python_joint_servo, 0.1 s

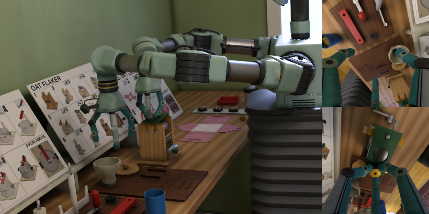R joints 100 -5 -92 60 -117 113 49, 547 81 181, 0 0 -100, -93 36 0, 17, tips 0 -15 145, 13 6 145, -16 11 144. L joints 110 47 -108 70 -112 111 -19, 574 387 199, 0 -1 -100, 100 -8 0, 105, tips 0 61 147, 53 -30 146, -52 -30 146. Torso joints 376. Base. Camera 17 1798 670, 27 -93 -25, -96 -25 -9
right.servo_j([1.750, -0.081, -1.609, 1.051, -2.043, 1.973, 0.853])
right.gripper.move(0.017)
right.move_thumb(0.000, -0.015, 0.145)
right.move_index(0.013, 0.006, 0.145)
right.move_middle(-0.016, 0.011, 0.144)
left.servo_j([1.917, 0.814, -1.883, 1.222, -1.959, 1.942, -0.337])
left.gripper.move(0.105)
left.move_thumb(0.000, 0.061, 0.147)
left.move_index(0.053, -0.030, 0.146)
left.move_middle(-0.052, -0.030, 0.146)
torso.move(0.376)
base.move(0.000, 0.000, 0.000)

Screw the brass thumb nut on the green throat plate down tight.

right.servo_j([1.727, -0.092, -1.558, 1.038, -2.116, 2.017, 1.470])
right.gripper.move(0.020)
right.move_thumb(0.000, 0.013, 0.128)
right.move_index(-0.021, -0.010, 0.116)
right.move_middle(0.014, -0.011, 0.119)
left.servo_j([1.915, 0.812, -1.883, 1.217, -1.959, 1.941, -0.341])
left.gripper.move(0.106)
left.move_index(0.053, -0.031, 0.146)
left.move_middle(-0.053, -0.030, 0.146)
base.move(0.000, 0.000, 0.001)
